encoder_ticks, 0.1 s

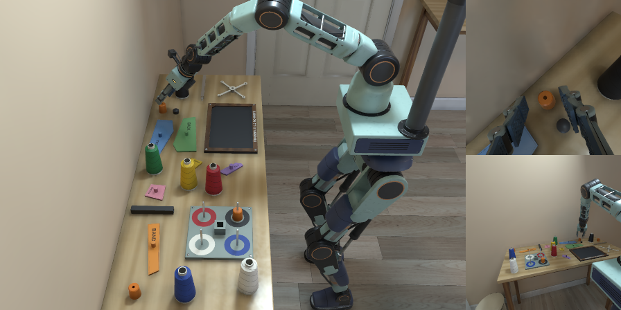R joints -5 57 -28 87 -120 -10 -31, 714 -221 81, 51 -30 -81, -51 -86 0, 50. Torso joints 391. Base. Camera 446 1174 1057, 1 -74 -67, -100 -1 1
1997,2698,1729,3038,682,1939,1694,50,391,0,0,2048

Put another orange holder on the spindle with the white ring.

2020,2729,1756,3012,692,1957,1679,50,391,0,0,2048
